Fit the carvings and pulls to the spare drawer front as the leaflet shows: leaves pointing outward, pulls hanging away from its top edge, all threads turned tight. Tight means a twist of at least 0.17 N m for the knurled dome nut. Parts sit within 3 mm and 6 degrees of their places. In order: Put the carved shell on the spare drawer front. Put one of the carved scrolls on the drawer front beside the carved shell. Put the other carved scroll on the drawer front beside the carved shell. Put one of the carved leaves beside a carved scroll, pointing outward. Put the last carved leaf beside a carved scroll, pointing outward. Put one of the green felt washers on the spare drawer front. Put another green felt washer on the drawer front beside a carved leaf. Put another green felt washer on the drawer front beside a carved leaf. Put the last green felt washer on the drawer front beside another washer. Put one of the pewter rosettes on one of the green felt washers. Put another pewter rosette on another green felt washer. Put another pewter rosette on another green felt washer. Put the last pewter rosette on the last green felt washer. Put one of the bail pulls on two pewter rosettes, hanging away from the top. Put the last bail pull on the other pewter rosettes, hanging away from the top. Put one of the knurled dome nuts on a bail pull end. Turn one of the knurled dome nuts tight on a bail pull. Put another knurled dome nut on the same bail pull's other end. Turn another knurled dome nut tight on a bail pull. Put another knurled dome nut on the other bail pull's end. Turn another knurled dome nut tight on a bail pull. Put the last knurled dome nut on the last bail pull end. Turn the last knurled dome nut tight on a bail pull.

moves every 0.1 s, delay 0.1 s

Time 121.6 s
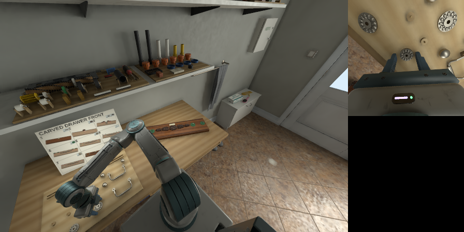C542 R401688285500600501488500599050e449621357

hold
R500505500499500500473
hold
hold
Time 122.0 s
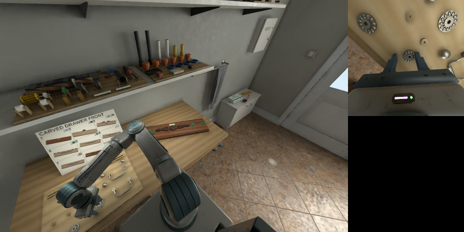C542 R401689285500600501488499599024e449622357

hold
R501504501
R501497501
R501487501
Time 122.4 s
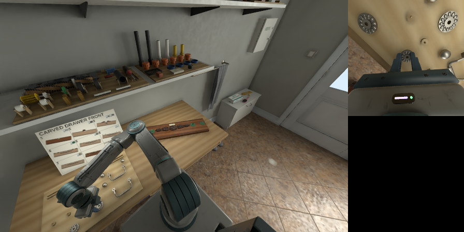C542 R401688285500600500488500599024e450621357

R501473501e501486501
R501465505e504482504
R503474512
hold
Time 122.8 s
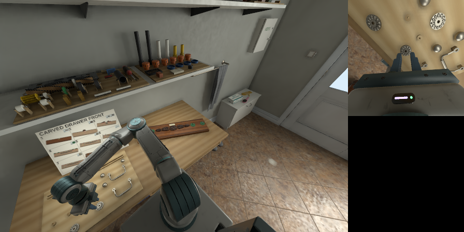C542 R402677287500600500488500599023e452615359

R501498504
hold
R500500500500500500527
R500502497
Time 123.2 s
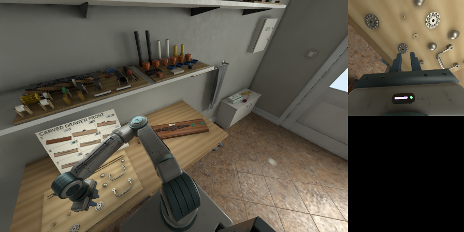C542 R402676288500600500488500599041e453615359

R499505493
R499507493
R499508497
R500505499
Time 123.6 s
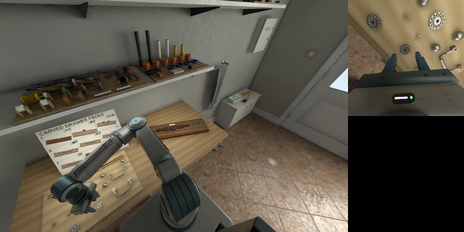C542 R401679286500600500488500599050e451616358

R500502499
hold
hold
R500513500
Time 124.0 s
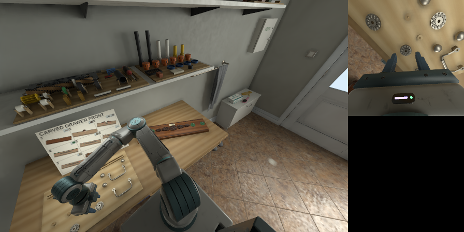C542 R401680286500600500488500599050e451616358

R501524500e499516498
R501523500
R501516500
R501510500
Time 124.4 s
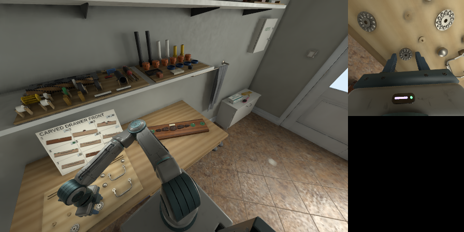C542 R402688286500600500488500599050e451621358

R500506500
hold
R500500500500500500473
R500500500
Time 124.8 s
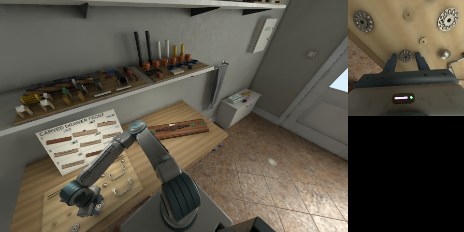C542 R402690286500600500488500599037e451622358

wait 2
R500499500
R500492500
R500482500e499492499
R501472501e501487501
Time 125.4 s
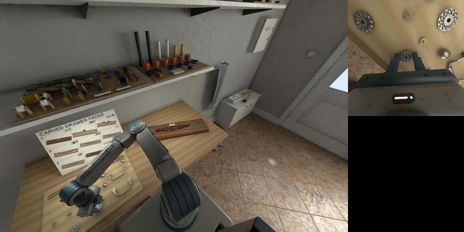C542 R402689286500600500488500599036e451621358

R502466505e504482504
R505470522
R509478541500499500500e535487520
R512488556e547495525
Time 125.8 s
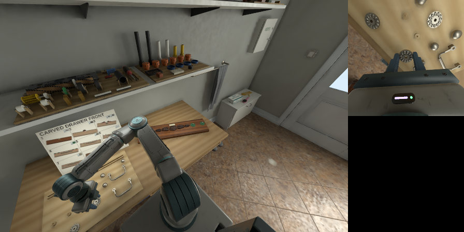C542 R403675292500600500488500599036e459613363

R513495561500498500500e552498524
R513499562e552498520
R514502563e549502515
R514500564501499500500e548501512
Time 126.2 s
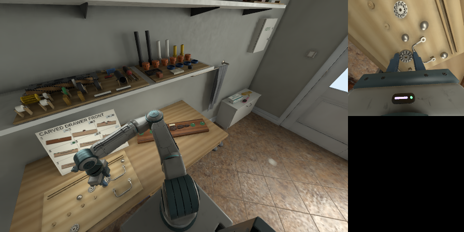C542 R409673318500600500486500599036e481613372

R514500563500498500500e543500508
R514500563500498500500e541501506
R513500563e536500503
R514500563501499500500e532500502
